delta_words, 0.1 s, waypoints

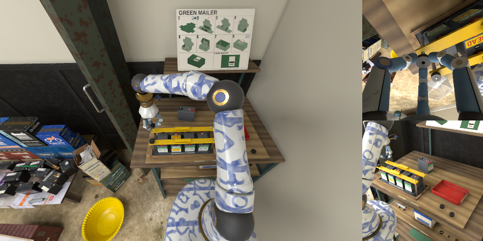R -153 533 451, 1 100 0, 57 0 -82, 22, tips 0 -18 145, 18 10 146, -15 10 145. Base. Camera 1549, 0 74 67, 100 0 0

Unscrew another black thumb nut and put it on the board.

R right 3 up 8 away 22 cw 10 close 15t500506497i487494494m510497496 B500500500
